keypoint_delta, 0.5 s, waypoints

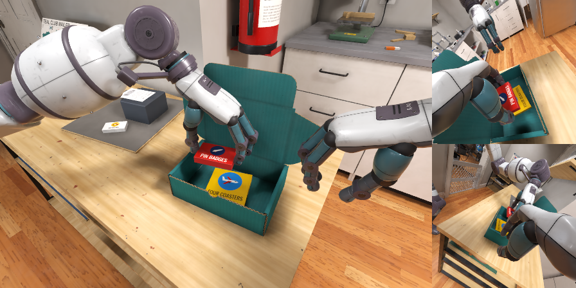R 178 285 246, -13 99 7, -87 -14 47, 30, tips 21 33 153, 30 83 154, 6 83 154. L -9 314 375, -1 100 1, -95 -1 31, 80, tips 21 -8 153, 30 -107 155, 6 -108 155. Base. Camera 441, -2 62 79, 100 3 0

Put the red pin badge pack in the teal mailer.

R500500501497500501505501497t500500500i500501500m500499500 L526563502514500495484500504t500486500i500508500m500505500 B500500500
